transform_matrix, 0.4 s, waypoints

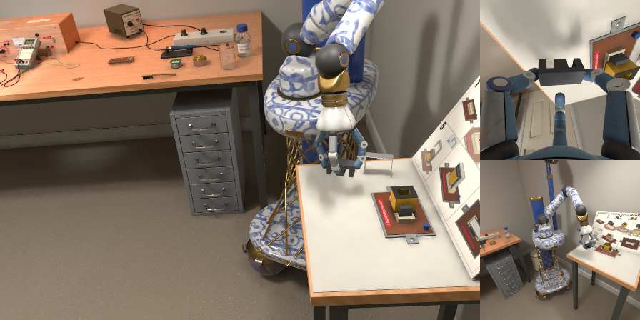R 471 248 97, 27 16 -95, 37 89 26, 56, tips 0 -42 146, 36 25 147, -20 12 143. Base. Camera 1342 491 740, -71 -42 -56, -45 89 -10
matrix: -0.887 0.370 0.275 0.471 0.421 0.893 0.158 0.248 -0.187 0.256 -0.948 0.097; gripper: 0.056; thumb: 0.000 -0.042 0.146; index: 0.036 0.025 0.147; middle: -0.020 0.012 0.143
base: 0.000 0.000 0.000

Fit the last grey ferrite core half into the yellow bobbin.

matrix: -0.625 0.711 0.321 0.478 0.756 0.654 0.023 0.296 -0.194 0.257 -0.947 0.116; gripper: 0.041; thumb: 0.000 -0.028 0.143; index: 0.023 0.006 0.142; middle: -0.020 0.011 0.143
